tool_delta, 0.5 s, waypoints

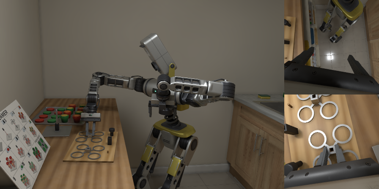R -278 577 1315, 3 91 -42, -100 1 -4, 24. L 120 402 1185, 6 91 42, 99 0 -14, 110. Base. Camera 607, 1 24 97, 100 -4 0

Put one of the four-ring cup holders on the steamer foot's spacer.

R528523419500500499476 L500499500500500500500 B500500500
